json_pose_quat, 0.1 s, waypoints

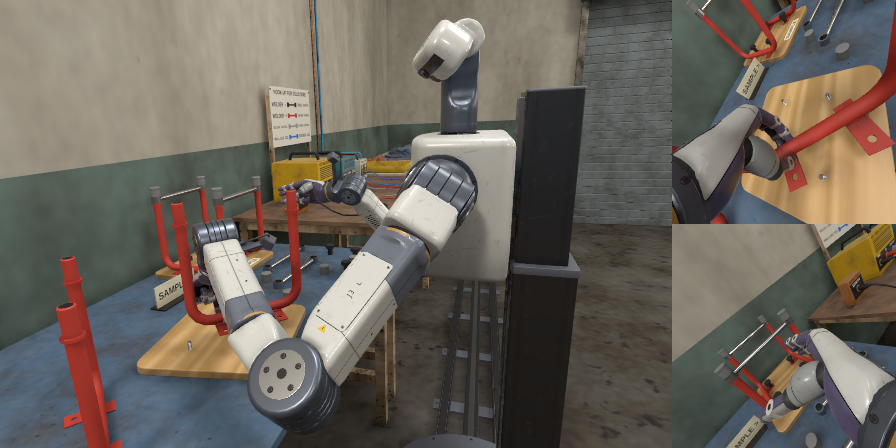R 570 -231 980, 85 46 -25, 49 -86 11, 96, tips 15 -12 123, 21 106 124, 4 106 125, -13 107 122, -28 104 102. L 506 202 806, -1 0 -100, -72 69 1, 16, tips 15 -29 124, 24 -61 125, 6 -61 125, -10 -43 56, -22 -42 51. Base. Camera -2 869 1201, 34 -91 -25, -94 -33 -4
{"right": {"position": [0.570, -0.231, 0.980], "rotation": [0.116, -0.754, -0.235, -0.602], "gripper": 0.096, "thumb": [0.015, -0.012, 0.123], "index": [0.021, 0.106, 0.124], "middle": [0.004, 0.106, 0.125], "ring": [-0.013, 0.107, 0.122], "little": [-0.028, 0.104, 0.102]}, "left": {"position": [0.506, 0.202, 0.806], "rotation": [0.006, 0.394, -0.919, -0.001], "gripper": 0.016, "thumb": [0.015, -0.029, 0.124], "index": [0.024, -0.061, 0.125], "middle": [0.006, -0.061, 0.125], "ring": [-0.010, -0.043, 0.056], "little": [-0.022, -0.042, 0.051]}, "base": [0.000, 0.000, 0.000]}

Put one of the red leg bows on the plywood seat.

{"right": {"position": [0.570, -0.232, 0.980], "rotation": [0.116, -0.754, -0.235, -0.603]}, "left": {"position": [0.540, 0.139, 0.813], "rotation": [0.012, 0.303, -0.953, 0.003], "gripper": 0.002, "thumb": [0.017, -0.052, 0.117], "index": [0.022, -0.050, 0.122], "middle": [0.006, -0.050, 0.121], "little": [-0.021, -0.041, 0.051]}}
